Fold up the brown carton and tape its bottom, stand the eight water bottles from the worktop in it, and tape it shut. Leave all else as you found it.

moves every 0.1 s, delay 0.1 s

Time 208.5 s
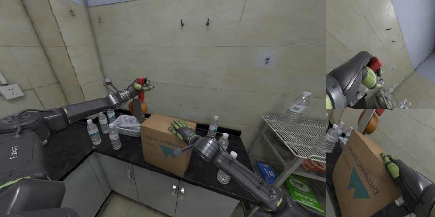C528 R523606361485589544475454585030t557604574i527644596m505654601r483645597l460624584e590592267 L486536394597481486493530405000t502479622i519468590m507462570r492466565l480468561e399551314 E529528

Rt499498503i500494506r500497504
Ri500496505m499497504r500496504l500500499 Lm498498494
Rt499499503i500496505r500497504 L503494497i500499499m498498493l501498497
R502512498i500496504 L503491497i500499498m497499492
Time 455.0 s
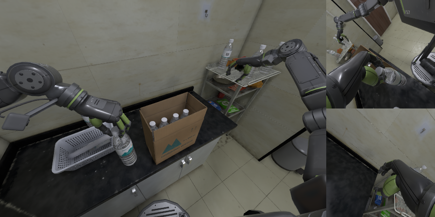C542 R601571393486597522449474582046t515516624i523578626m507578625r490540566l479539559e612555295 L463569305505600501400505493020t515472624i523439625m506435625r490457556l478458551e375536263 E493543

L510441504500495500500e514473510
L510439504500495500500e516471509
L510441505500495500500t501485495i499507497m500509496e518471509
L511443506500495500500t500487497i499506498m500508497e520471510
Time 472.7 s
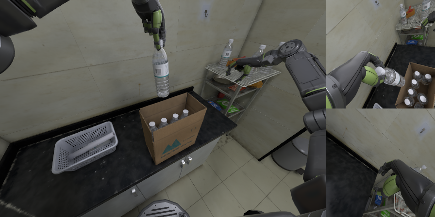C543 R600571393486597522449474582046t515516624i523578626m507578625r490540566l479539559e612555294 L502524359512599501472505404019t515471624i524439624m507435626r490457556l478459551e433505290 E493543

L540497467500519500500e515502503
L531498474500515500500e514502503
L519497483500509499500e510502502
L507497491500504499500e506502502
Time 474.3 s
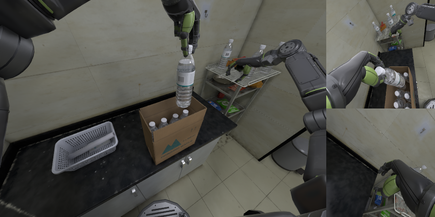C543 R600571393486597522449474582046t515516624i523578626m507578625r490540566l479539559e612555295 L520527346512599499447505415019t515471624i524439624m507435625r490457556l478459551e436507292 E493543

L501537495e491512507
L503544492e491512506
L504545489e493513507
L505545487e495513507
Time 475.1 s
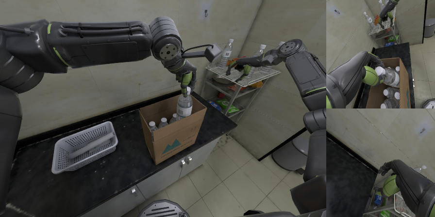C543 R600571393486597522449474582046t515516624i523578626m507578625r490540566l479539559e611555295 L523565340511599499447505415019t515471624i524439624m507435625r490457556l478459551e430517298 E493543

L501543496e503519510
L500543497e504520510
L499543498e505521509
L499542498e505522509
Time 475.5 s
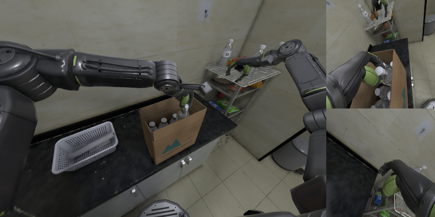C543 R600571393486597522449474582046t515516624i523578626m507578625r490540566l479539559e612555294 L524585339511599499447505415019t515471624i524439624m507435625r490457556l478459551e431526301 E493543

L499541498e505524509
L499536498e506523508
L499534498e505520506
L499526498e505517505
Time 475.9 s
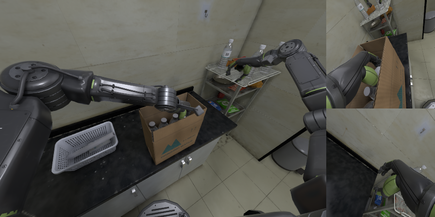C543 R600571393486597522449474582046t515516624i523578626m507578625r490540566l479539559e612555294 L524603339511599499447505415019t515471624i524439624m507435625r490457556l478459551e433535304 E493543

L499518498e505515504
L499510498e503508502
L499505498e502504501
L499501498500500500500t501476492m499517492e503502501
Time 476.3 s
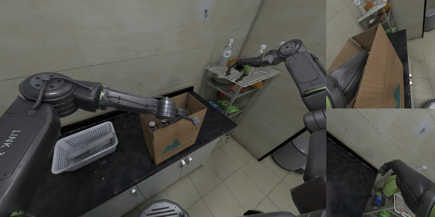C543 R600571393486597522449474582046t515516624i523578626m507578625r490540566l479539559e612555294 L524611339512599499447505415019t515471624i524440624m507435625r490457556l478459551e433539305 E493543

hold
hold
hold
L499498499
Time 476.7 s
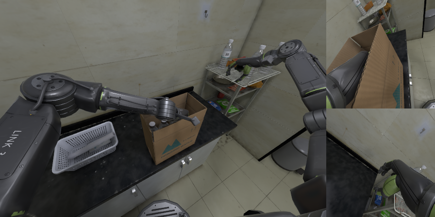C543 R600571393486597522449474582046t515516624i523578626m507578625r490540566l479539559e612555295 L524611339512599498447505415019t515471624i524440624m507435625r490457556l478459551e433539306 E493543

hold
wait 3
L499497499
hold
hold
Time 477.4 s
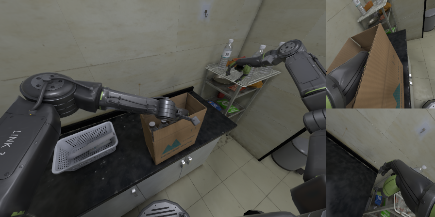C543 R600571393486597522449474582046t515516624i523578626m507578625r490540566l479539559e612555294 L524611339512599498447505415019t515471624i524440624m507435625r490457556l478459551e433539305 E493543

hold
R496499493500504500500 L499499498t501481494i499506498m498513494
R493500487501508500500 Lt500494498i499502499m499504498
R489501479501513500500 Lt500501500i500499500m500499500
R484502473501518500500 Lt500503500i500497500m501497500
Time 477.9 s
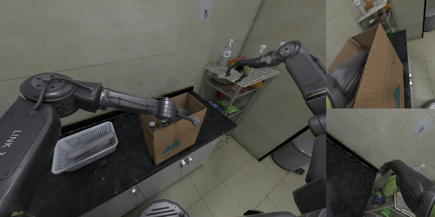C543 R599571390488597523456474586046t515516624i523578626m507578625r490540566l479539559e618557287 L524611339512599498447505415020t515472624i524439624m506435625r490457556l478459551e433539305 E493543

R481503469502522501500 Lt500505500i500495500m501495500
R478503467502523501500 Lt500513500i500485500m500487500r500502503l500500503
R477504467501523501500 L499500498t500513500i500487501m500490500l500501503
R478503468501523501500 Lt501511500i500491501m499494500r500502507l501502506
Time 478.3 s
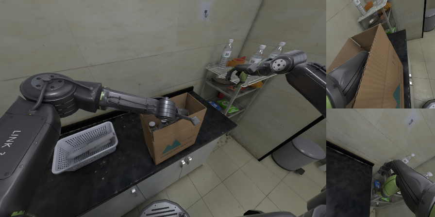C543 R591573378497596529486471595046t515516624i523578626m507578625r490540566l479539559e625556274 L524611339512599498447505415040t515481624i524428625m507425625r490458558l478459553e433539306 E493543

R482502474502519501500 L499495498t501507500m499499500r500500504
R487501481501514500500 L499488498r500500503l500500503
R492500488500508500500 L499477499t501501500r500500502l500500502
R496499494500503501500 L498469500t501499500r500500502
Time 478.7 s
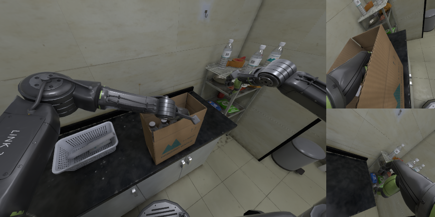C543 R585575368504595531511469595046t515516624i523578626m507578625r490540566l479539559e626556272 L524608339512599498447505415052t515490624i524423626m506422625r490459563l478460558e433537305 E493543

L497461501t500498500r500500502e497476493
R499498499500500500500 L496453503t500496500l500500501
L494449505501501501500t499496500r500501501
L493448508501502502500
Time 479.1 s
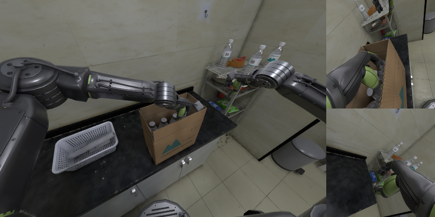C542 R584575368504595531512469594046t515516624i523578626m507578625r490540566l479539559e626556272 L523590341512599499447505415050t515487624i524423626m506422625r490459565l478461559e430526302 E493543

L491452514502507504500t500498500
L487457520503512506500
L481464525503517507500
L475472527503520508500
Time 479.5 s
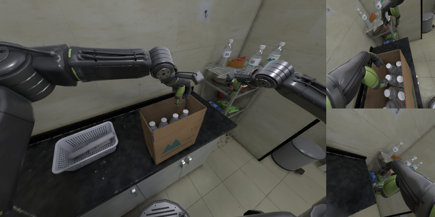C542 R584574368504595531512469594046t515516624i523578626m507578625r490540566l479539559e626557273 L518571348505600501436504423047t515484624i524423626m506422625r490460566l478461560e428523300 E493543

L469480525502523507500
L466487522500525504500e495515505
L465494518499525502500
L465499514500524500500
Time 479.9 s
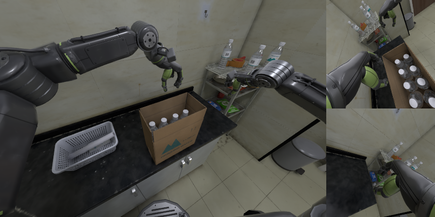C542 R584575368504595531512469594046t515516624i523578626m507578625r490540566l479539559e626556272 L505564359498600501414498449047t515484624i524423626m506422625r490460566l478461560e426529302 E493543

R499499498 L466504510500524497500
L467508507500524494500
L469510505500523492500
L472511504500521492500
